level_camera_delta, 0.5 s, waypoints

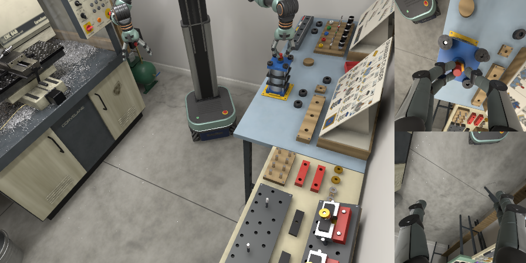R -449 768 1292, 4 99 -11, 99 -2 12, 126, tips 0 -75 146, 12 74 147, -12 74 147. L 303 795 1169, -1 100 3, 97 2 -23, 16, tips 0 16 146, 12 -17 147, -12 -16 146. Base. Camera 1866, -11 74 66, 99 15 0

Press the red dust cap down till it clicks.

R500500500 L495479503497500499501t500500500i500501500m500501500 B500500500
